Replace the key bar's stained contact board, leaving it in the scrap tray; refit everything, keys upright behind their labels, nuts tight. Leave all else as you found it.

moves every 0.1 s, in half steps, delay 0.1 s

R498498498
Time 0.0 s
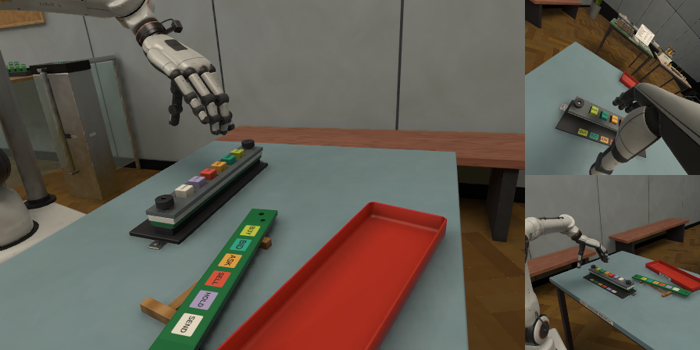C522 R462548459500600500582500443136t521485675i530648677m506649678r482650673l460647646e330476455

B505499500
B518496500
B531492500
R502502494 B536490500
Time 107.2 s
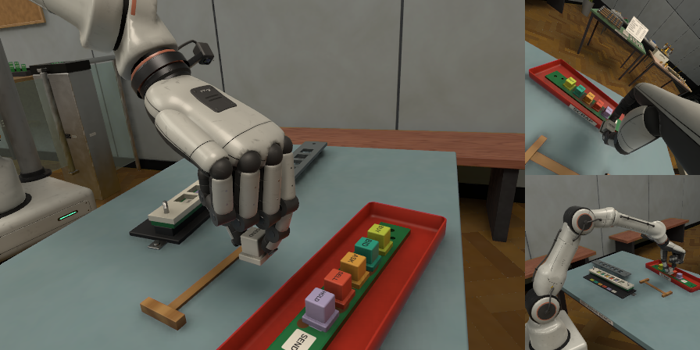C522 R491558353501600499584499446007t521547676i522589678m509562591r486558581l469559574e374462421

R448500591502490502500m500502498r499502499
R448500589504490502500
R448500591504492502500
R448498591502492502500r500502499
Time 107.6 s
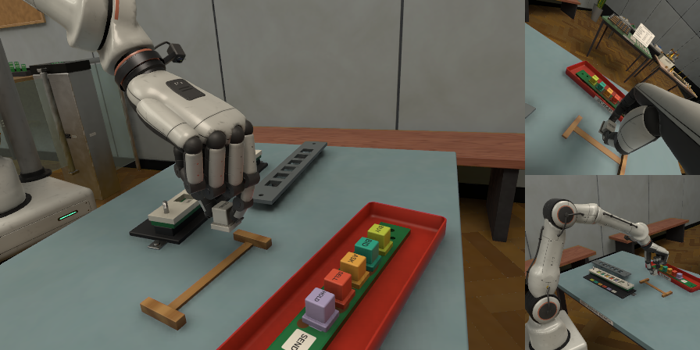C522 R479558375501600499588498452008t521547676i522589678m509564589r486560580l469559572e361455431

R448498593502492502500
R448500591502492502500
R448502591504492502500
R450504587504492502500
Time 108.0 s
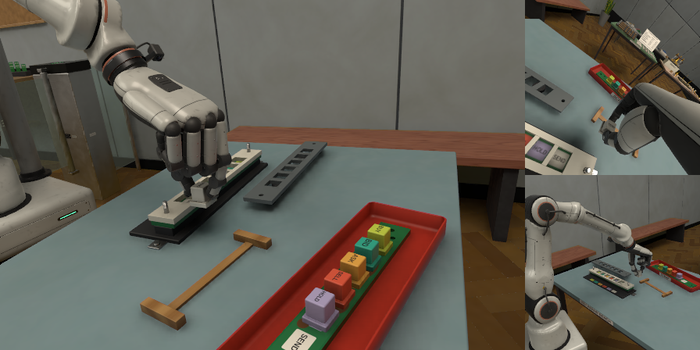C522 R469558393501600499590498457008t521547676i522589678m509564589r486561579l469559572e347452440

R453508581502494502500
R464516564502496502500
R477520541
R489518519
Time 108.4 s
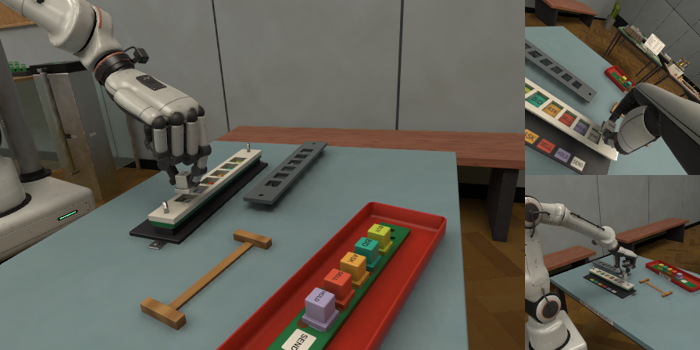C522 R460561409501600499592499460008t521547676i522589678m509564589r486561579l469559572e338451444

R496512508
R500506502
hold
hold
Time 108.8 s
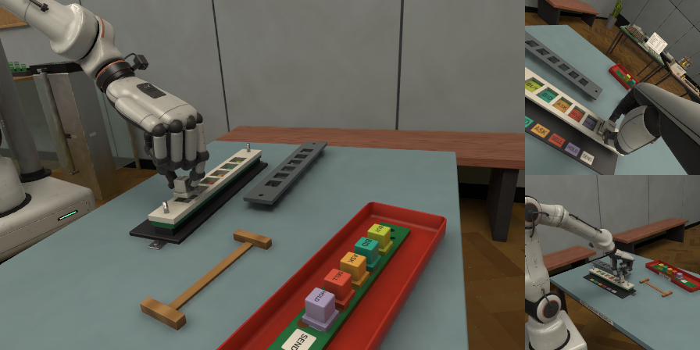C522 R460563410500600500592500460008t521547676i522589678m509564589r486561579l469559572e338451443

hold
R498500498
R498504498
R498508500500502500500
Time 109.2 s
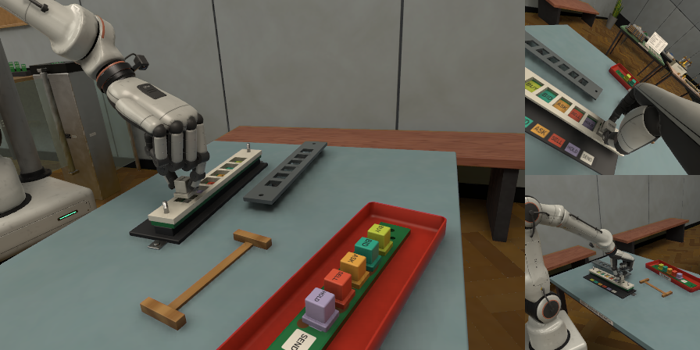C522 R460564410500600500592500460008t521547676i522589678m509564589r486561579l469559572e339451443

R498510500
R498510500500502500500
R496510500
R498510500
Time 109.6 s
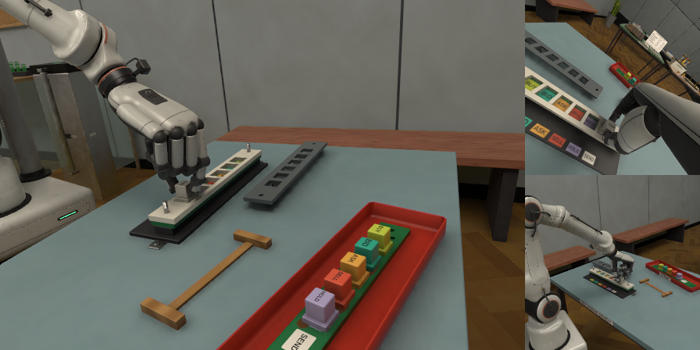C522 R459566410500600500591500459008t521547676i522589678m509564589r486561579l469559572e340451443

R498510500
R498508500
hold
R498498500
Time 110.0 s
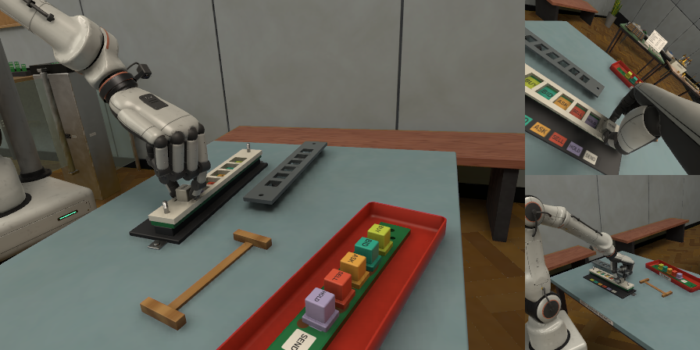C522 R459567410500600500591500459008t521547676i522589678m509564589r486561579l469559572e341451443

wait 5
R498500498t501506498i501494498
R498500498500498500500t500502500i500498500
Rt500499500i500501500
R498498500500502500500t500499500i500502500
R498500500500502500500t500498500i500502500
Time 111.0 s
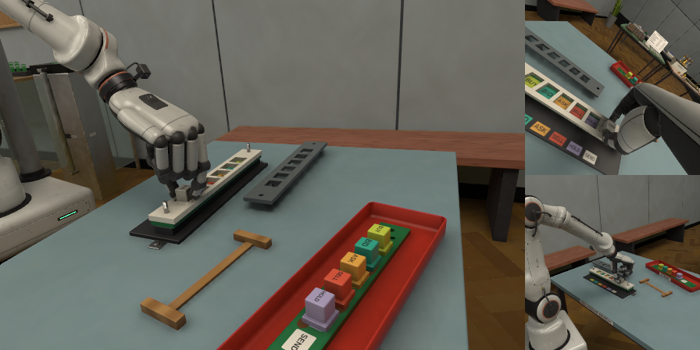C522 R459567410500600500591500459010t521545677i522590678m509564589r486561579l469559572e340451443

R498496500500498500500t500498500i500503500
R498484500t500491500i500507500m500500503r500499502l500499502
R500468498m500499507r500496505l500498505
R504450492i499504500m500499508r500497509l500498504
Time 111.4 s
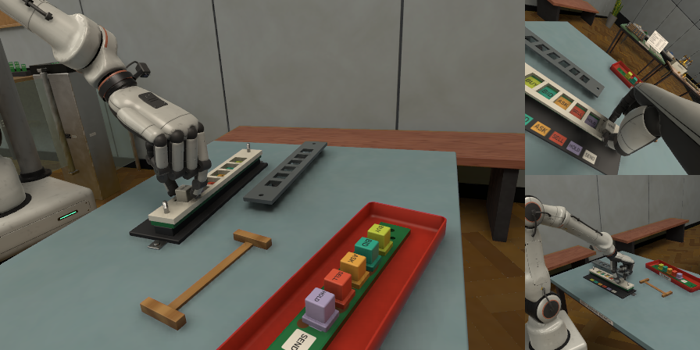C522 R459565410500600500591500460018t521540677i522595678m509564591r486560581l469559573e339451443

R511440479500502500500m500500509r500499506l501498508
R531450454500504500500m500500504r500500504l501500505
R549470429500506500500m499500503r500500503l501500504
R557486415500506500500m499500503r500500503l501500502
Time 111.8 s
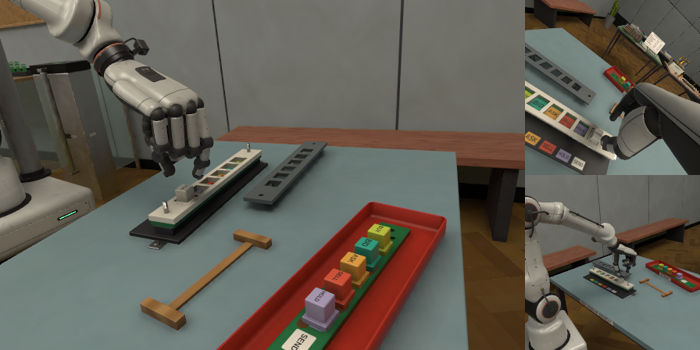C522 R464554403500600500591500458023t521536676i521598678m509563599r486558588l469557581e343451442

R558494413500508500500r500500503l500500502
R555498415498508498500m500500503r500500503l500500502
R555498415498508498500m500500503l500499502
R558498413498510498500m500500503r500499502
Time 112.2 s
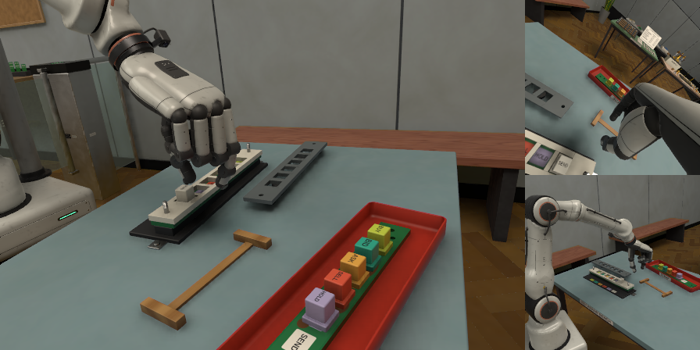C522 R479553382499600501588501452023t521536676i521598678m509562603r486558592l469556584e359454434

R560498412498510498500m500500503l501499501
R555500415498510498500
R555498415496510498500
R558498413496508498500
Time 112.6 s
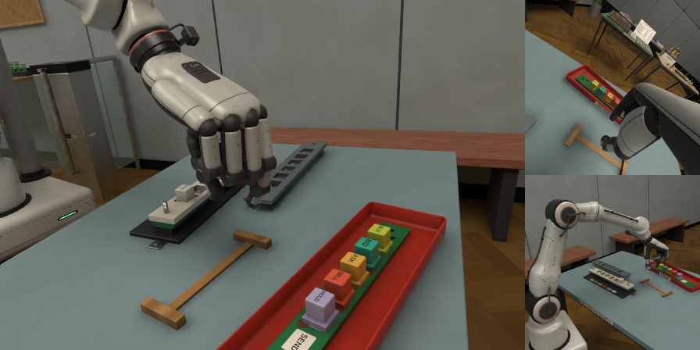C522 R490554366499600501585502447023t521536676i521598678m509562605r486557593l470555585e374461424

R560498414498508498500
R558504413498508496500
R555510417496508496500
R551526425496508498500
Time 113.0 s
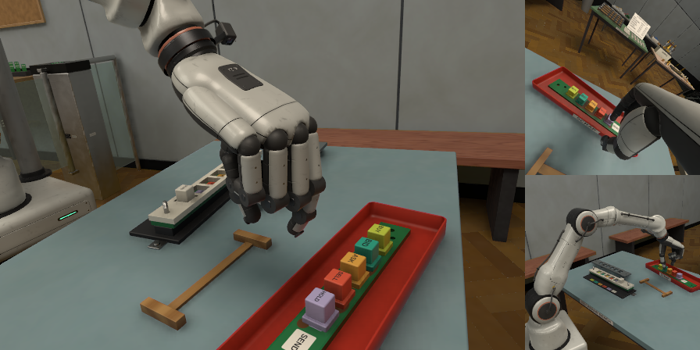C522 R503554347499600501582501442023t521536676i521598678m509562605r486557593l470555585e388474413

R542542439498506498500
R524548463
R509540485496504496500
R500524496
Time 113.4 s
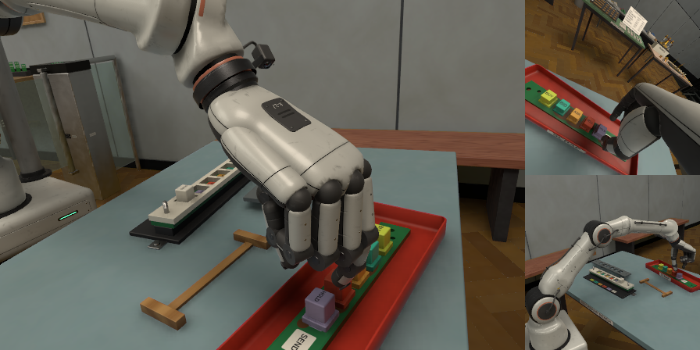C522 R511564335499600501579501439023t521536676i521598678m509562605r486557593l470555585e396484407

R498510502498500498500
R498504500
hold
hold
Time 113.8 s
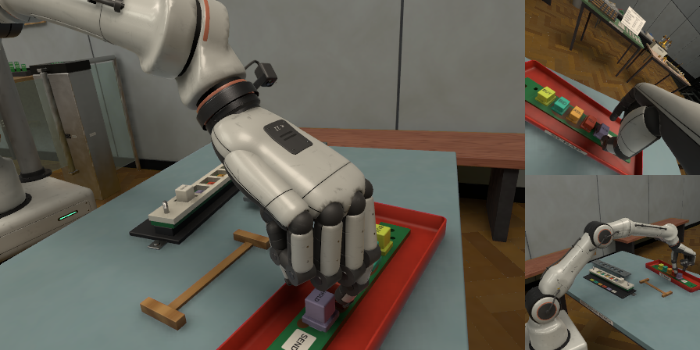C522 R511566335500600500579500439023t521536676i521598678m509562605r486557593l470555585e396484407

hold
R502502502500498500500
R504510502500496500500
R502518500500494500500
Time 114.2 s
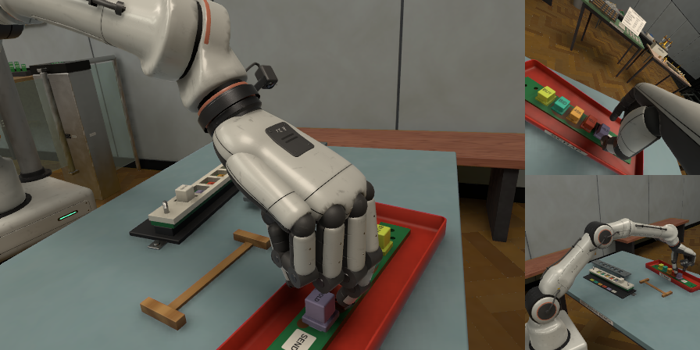C522 R512568335500600500580500440023t521536676i521598678m509562605r486557593l470555585e396485406

R500522500500494500500t500502500i500498500
R498520500t500504500i500496500
R498514500t500504500
R498504500t500504500i500495500
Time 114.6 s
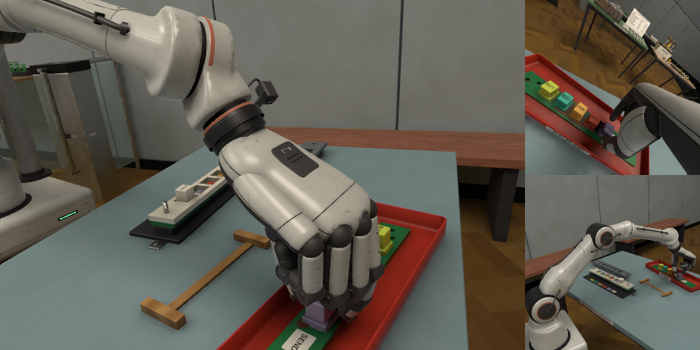C522 R512572335500600500582500442017t521540676i522595678m509562605r486557593l470555585e397486405

R498502502t500504500i500495500
hold
Rt500503500i500495500
Rt500503500i500495500
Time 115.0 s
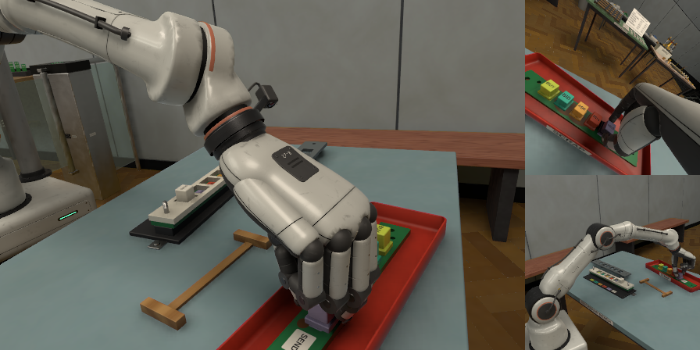C522 R512573335500600500582500442012t522543676i522591678m509562605r486557593l470555585e397486405

Rt500503500i500495500
Rt499500500i500499500
Rt500503499i500496499m500500499
R496496500t500507498i501493498m500500496r500501497l500501497
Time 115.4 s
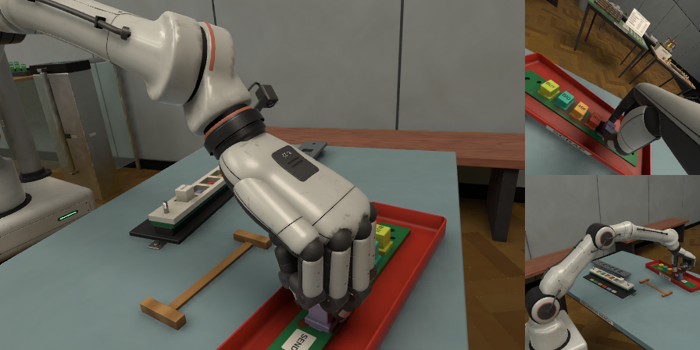C522 R512573335500600500582500442009t521544676i522588678m509562605r486557593l470555585e397486405

R496480500t501510497i501490497m500499495r500500496l501500496
R498460500m500500495r500500496l501501496
R496438506t501510498i501490497m500500495r500500496l501501496
R489428517500498500500m500500495r500500496
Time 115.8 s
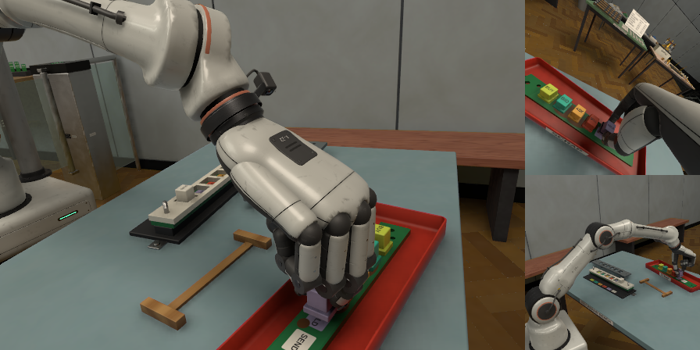C522 R512565336500600500582500442008t521545676i522587678m509562600r486557589l470557580e396484406

R473430544500496500500m500500496r500501496l501501497
R457446571500494500500m500500496r500501496l500501497
R448466589500494500500m500500496r500501496l500501497
R446486593500494502500
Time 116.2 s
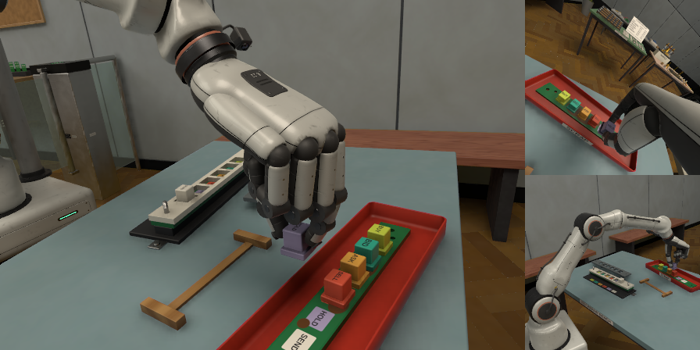C522 R504553350501600499584499445008t521545676i522587678m509562594r486558584l470558576e385470416

R444498595502492502500m500500496r499501497l500501497
R444500597502492502500
R442500595502492502500m500501497r499502498l500501498
R444500597502492502500
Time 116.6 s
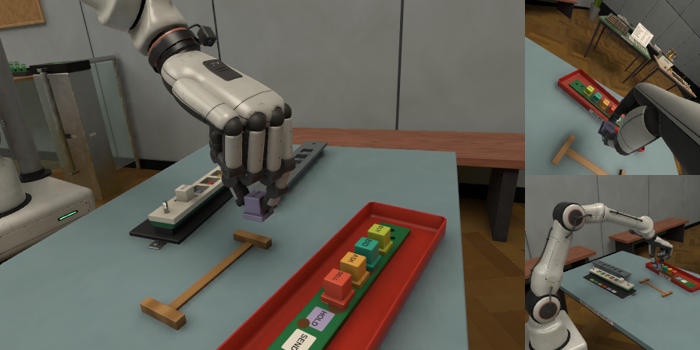C522 R491553373501600499587498450008t521545676i522587678m509563590r486559581l469559573e371459427

R444500597502492502500
R444500597502492502500m500501499r500502499l500500499
R444500597504494502500
R444500597504494502500
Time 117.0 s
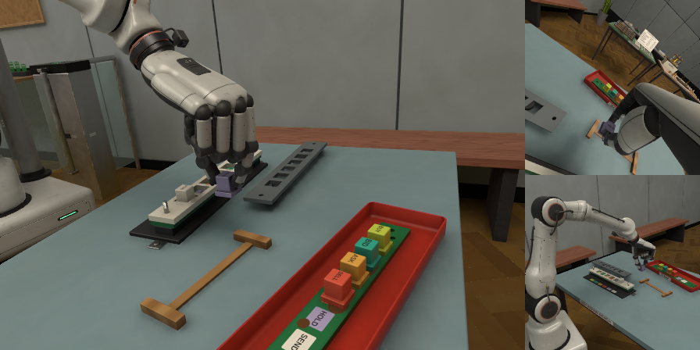C522 R480553392501600499589498454009t521545676i522587678m510564589r486561580l469559572e356453437

R444502595502492502500
R444506595502492502500
R446516591
R453528581502496502500
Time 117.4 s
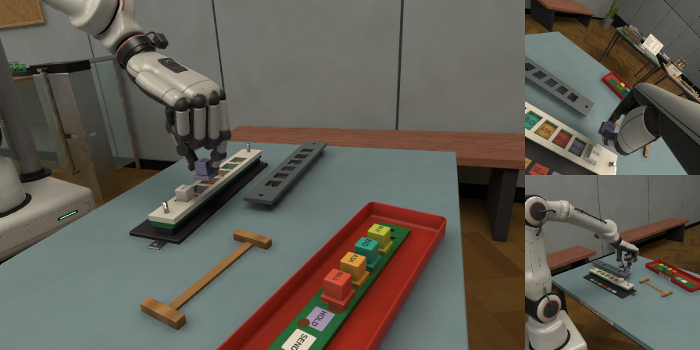C522 R467555414502600499591498458009t521545676i522587678m510564589r486561580l469559572e342451443

R469538554502496502500
R484540527
R493528510504498502500
R498514502
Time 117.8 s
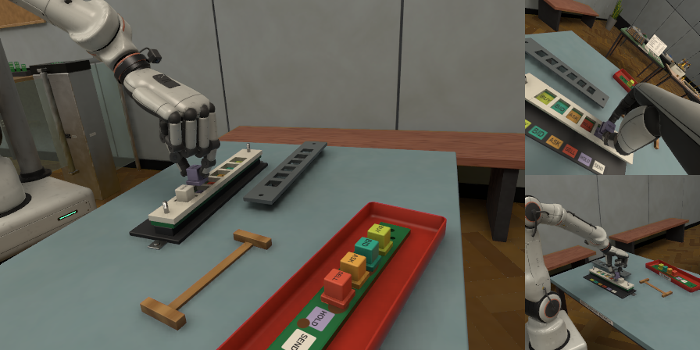C522 R464562420501600499592499460009t521545676i522587678m510564589r486561580l469559572e340451443

hold
R498502500
hold
hold
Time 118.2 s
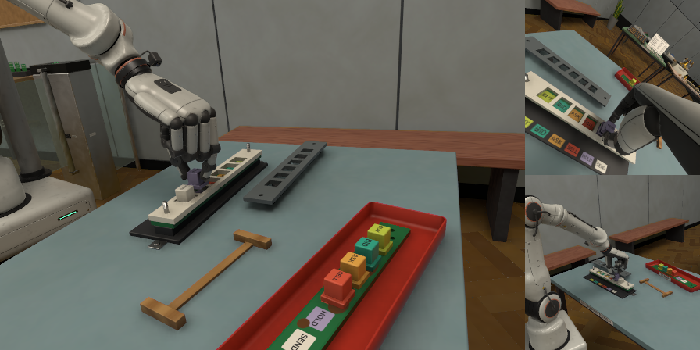C522 R464563420500600500592500460009t521545676i522587678m510564589r486561580l469559572e340451443

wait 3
R500498498
hold
R498500498
hold
hold
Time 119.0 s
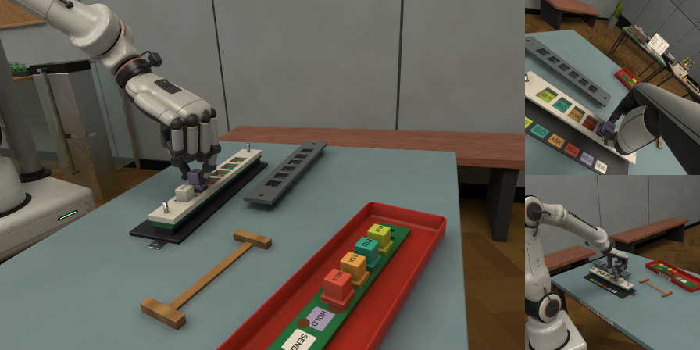C522 R464563420500600500592500460009t521545676i522587678m510564589r486561580l469559572e341451443

hold
R498502498500502500500
R498508498500504500500
R498510498500504500500
R500510498
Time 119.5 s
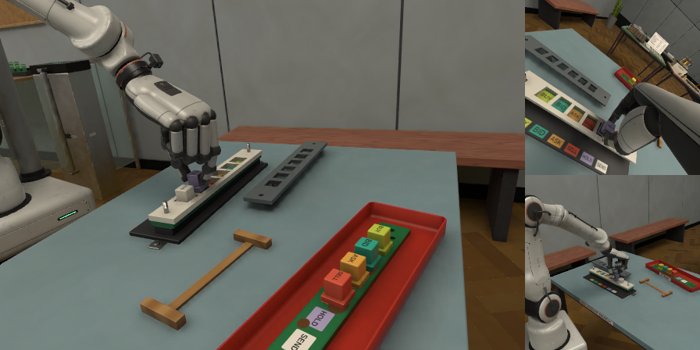C522 R464565419500600500591500458009t521545676i522587678m510564589r486561580l469559572e342451443

R498510498
R498496500
Rt502510498i501491498
hold
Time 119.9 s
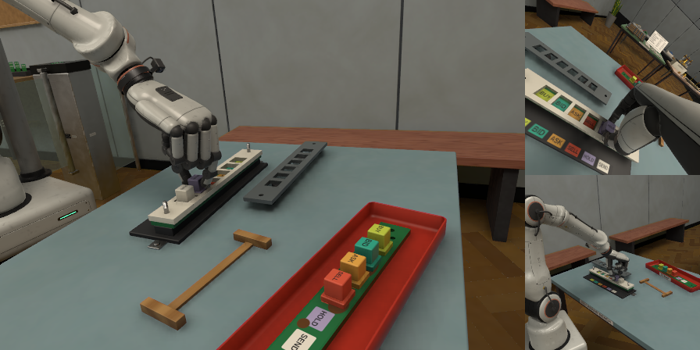C522 R464565420500600500591500458009t521545677i522587678m510564589r486561580l469559572e342451443

hold
hold
hold
R498494498500502500500
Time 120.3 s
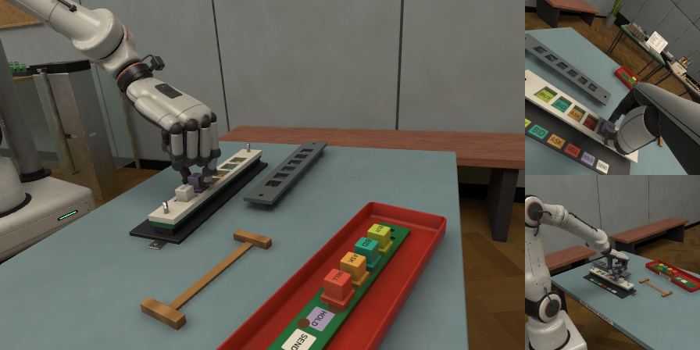C522 R464565420500600500591500458009t521545677i522587678m510564589r486561580l469559572e342451443

R498490498
R498490498
hold
R500496500
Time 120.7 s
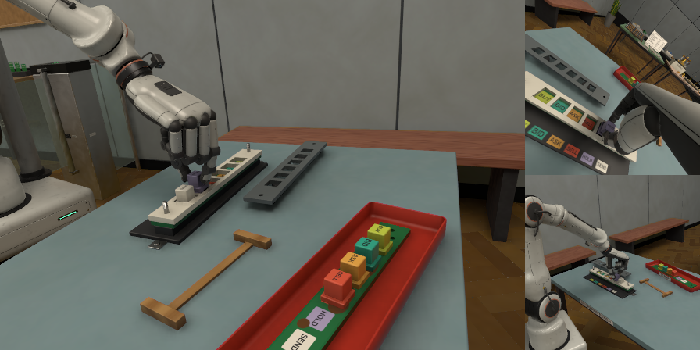C522 R464564419500600500590500457009t522545677i522587678m510564589r486561580l469559572e341451443

hold
hold
hold
R496500496506500500500
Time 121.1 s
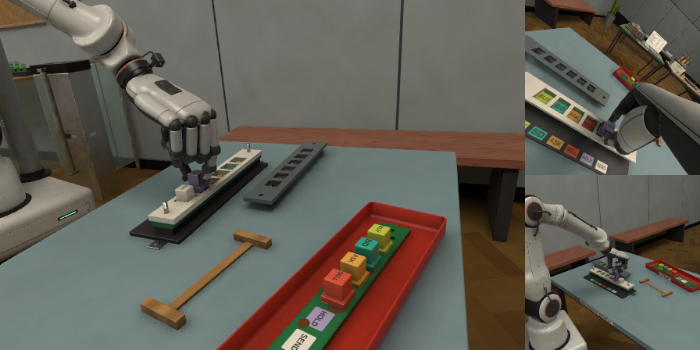C522 R464564419500600501591500457009t522545677i522587678m510564589r486561580l469559572e341451443

R496502494514498503500
R499500490520494505500
R501500490526494506500
R501502490530496506500
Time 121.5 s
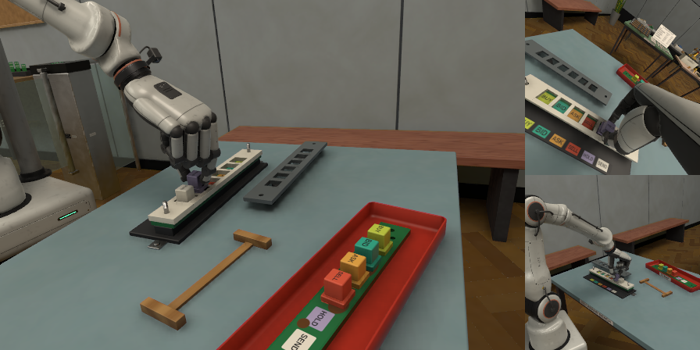C522 R464564419496599514592509461009t522545677i522587678m510564589r486561580l469559572e344451442

R501502492522498503500
R500502496510500501500
R498502496
R500502494
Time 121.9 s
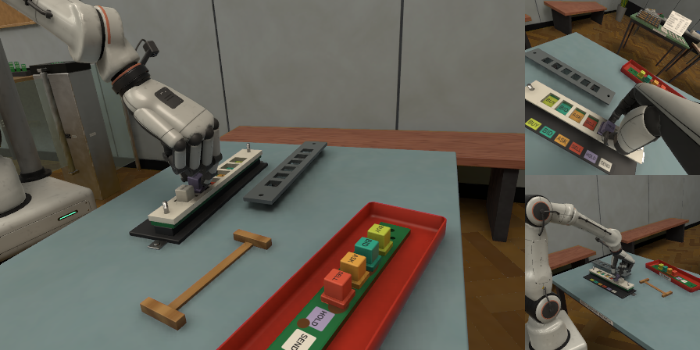C522 R464565418495597524592514463009t522545677i522587678m510564589r486561580l469559572e348452440

R501502492
R501500492
R500502494496500500500
R500508500492502497500
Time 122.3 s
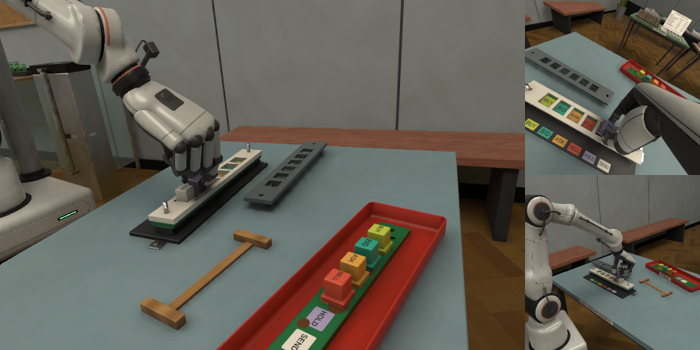C522 R465565417494597524592514463009t523544677i522586678m510564589r486561580l469559572e349452440

R498510504486502497500
R496506508480502495500
R498500498502500500500
R500498494508498501500
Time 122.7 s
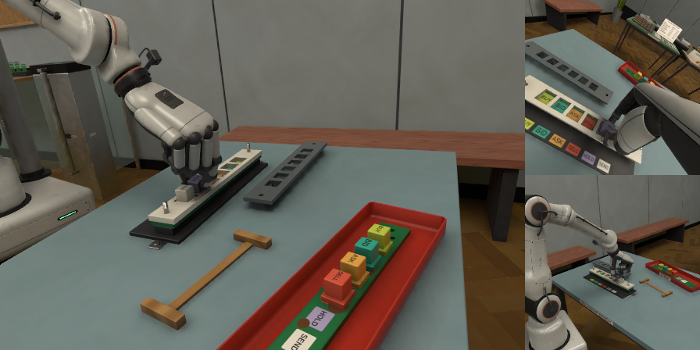C522 R465566417496598520591512461010t523544677i522585678m510564589r486561580l469559572e347452441

R502500494504500500500
hold
hold
hold
R500500498498500500500
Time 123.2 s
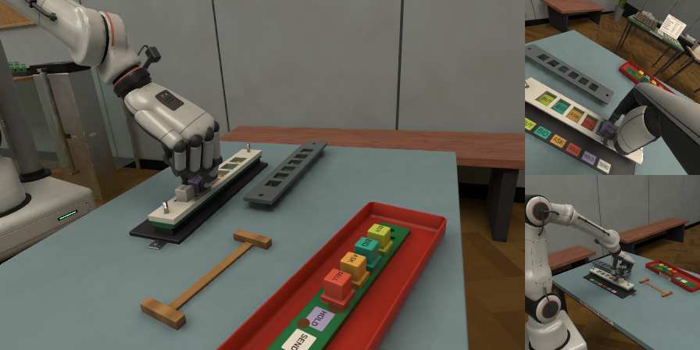C522 R465566417496598520591512461010t522543677i522585678m510564589r486561580l469559572e348452440

R498502502488500497500t500511497i501494498
R496506508478500495500
R495506512474500494500
R497506512476500494500
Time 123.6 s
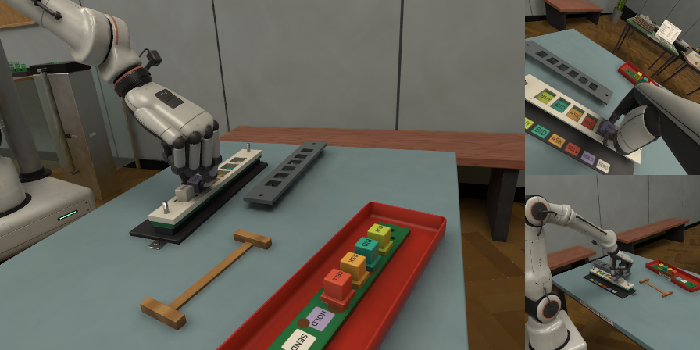C522 R464567418498600510592506460010t522544677i522585678m510564589r486561580l469559572e344451442

R497506508484500495500
R500504504492500497500
hold
R498502498
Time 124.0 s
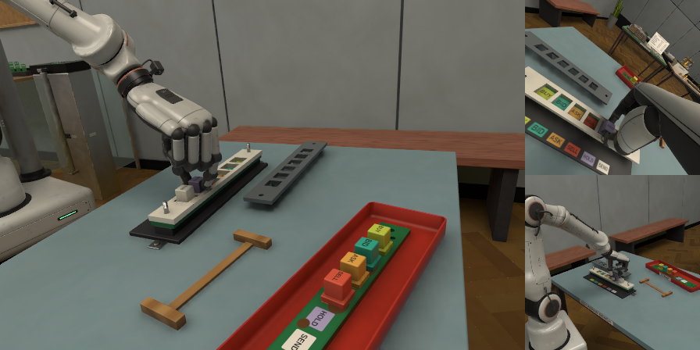C522 R464567419500600499592500460009t522544677i522586678m510564589r486561580l469559572e343451443

hold
R498498498
hold
R500500500t501511497
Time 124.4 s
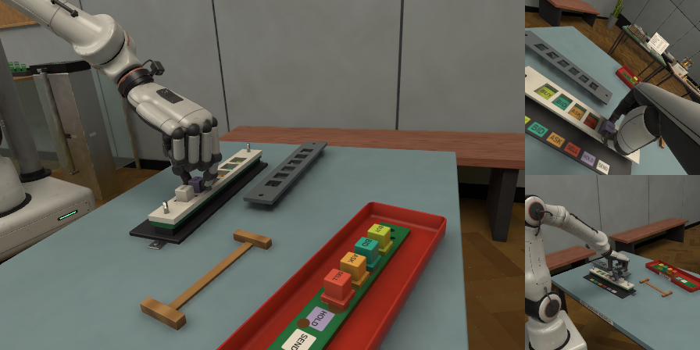C522 R464567419500600499592500460009t522544677i522586678m510564589r486561580l469559572e343451443

hold
hold
hold
R498502498500498500500t501507498i501495499
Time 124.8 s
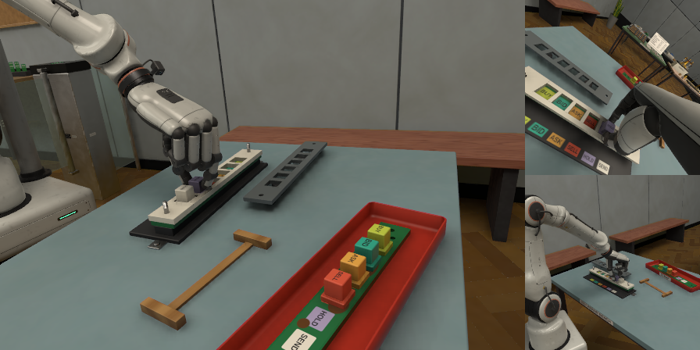C522 R464567419500600499592500460009t522544677i522586678m510564589r486561580l469559572e343451443

Rt500502500i500499500
Rt500499500i500501500
R498502498500502500500t500499500i500501500
R498502498500500500500t500498500i500502500
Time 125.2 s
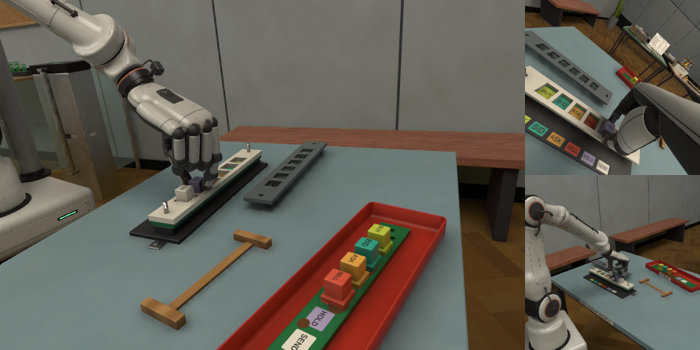C522 R464567419500600499592500460012t522542677i522587678m510564589r486561580l469559572e343451443

R498498500t500498500i500503500
R498486500t499493500i499509500m500500503r500499502l500499502
R500468498t499493500i499509500m500496506r500500505l502496504
R505448490t499495500m499499508r500499506l501499506
